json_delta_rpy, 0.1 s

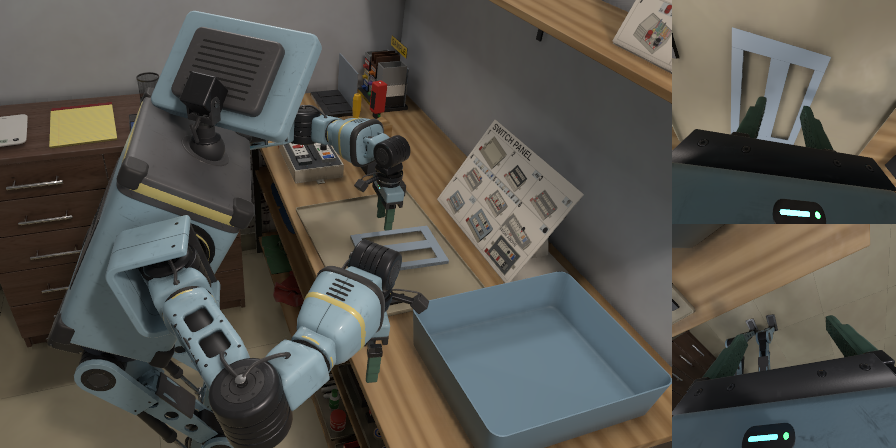R 401 -335 193, 0 0 -100, 0 -100 0, 110. L 550 196 105, 0 1 -100, -14 99 1, 48. Base. Camera 216 -1066 1027, 13 80 -59, 99 -13 4

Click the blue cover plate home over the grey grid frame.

{"left": {"position": {"x": 0.8, "y": -5.2, "z": -10.7}, "rotation": {"roll": 0.2, "pitch": 0.0, "yaw": -0.3}}}
